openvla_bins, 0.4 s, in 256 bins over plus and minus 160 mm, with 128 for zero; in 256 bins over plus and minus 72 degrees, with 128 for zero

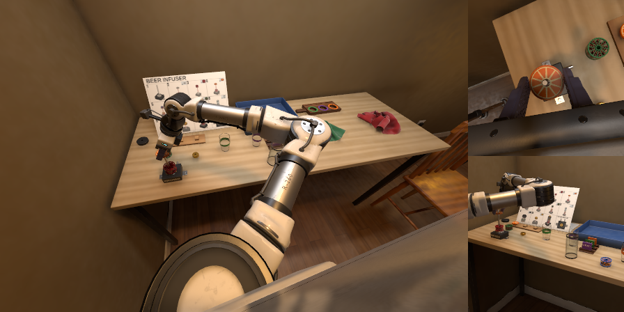R -277 -16 599, -52 58 63, -4 -75 66, 48. Camera 599, 0 -66 -75

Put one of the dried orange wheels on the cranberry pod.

128 158 162 128 128 128 104
